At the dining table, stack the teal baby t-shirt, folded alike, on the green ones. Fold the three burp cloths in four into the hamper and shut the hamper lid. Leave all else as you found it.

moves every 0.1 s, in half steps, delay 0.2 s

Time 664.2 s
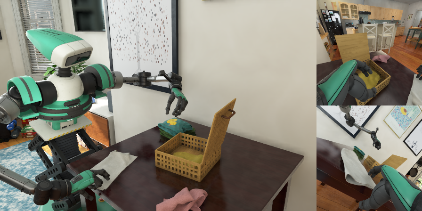C518 R436655462547579540560438550080t515499624i524594625m506594625r490540566l479539560e329600452 L516602530458578454439514578040t515481624i524426625m506426625r490460566l479461560e479586643

R500504500
R500508500
R500512500
R500512500e499510504
R500510500e497512506
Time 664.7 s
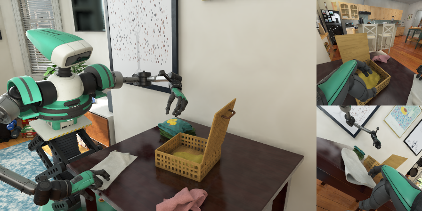C518 R436655462547579539560438551080t515499624i524594625m506594625r490540566l479539560e329600452 L516602530458578454439514578040t515481624i524426625m506426625r490460566l479461560e479586643

R500510500e497510504
R500512498e499508504
R500512498e499508504
R500500502e496494497
R500498502e497490495
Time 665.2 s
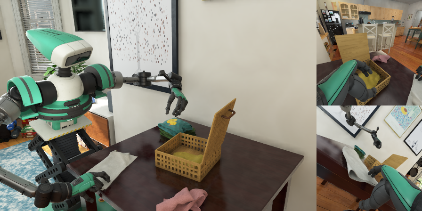C518 R436657462548579540560438550081t515499624i524595625m506596625r490540566l479539560e329603453 L516602530458578454439514578040t515481624i524426625m506426625r490460566l479461560e479586643

Rm500498500
Rm500499500
hold
hold
R500504498
